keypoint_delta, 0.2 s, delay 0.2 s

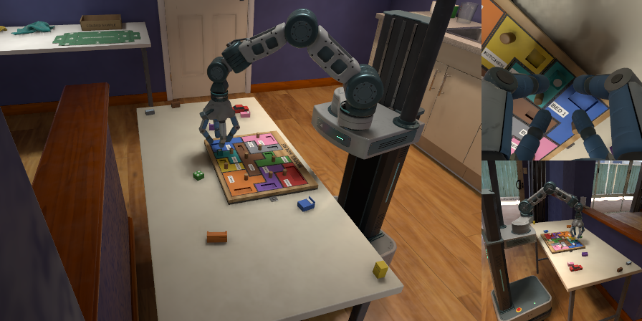R -61 644 1101, 0 100 0, -26 0 97, 47, tips 0 -34 157, 32 0 158, 0 32 157, -32 0 158. Base. Camera 729, 1 56 83, 100 -3 0

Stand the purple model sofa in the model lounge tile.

R487472587498500487503500514t500494500i507500500m500507500r493500500 B500500500
